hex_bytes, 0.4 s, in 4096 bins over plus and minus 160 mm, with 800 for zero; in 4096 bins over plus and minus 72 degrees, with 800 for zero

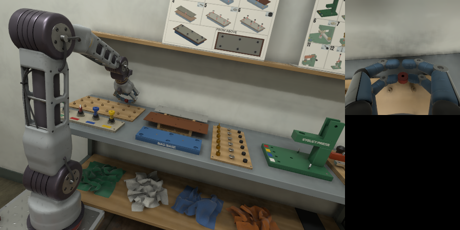R -182 353 1044, 14 79 60, 97 2 -25, 4, tips 18 -12 128, 18 7 126, -18 17 130, -18 -16 130. Base. Camera 379, 6 36 93, 99 -15 0

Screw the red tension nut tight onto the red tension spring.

6406F951194D90E6DEE388007D782980086F84780086484F80078F851800800800
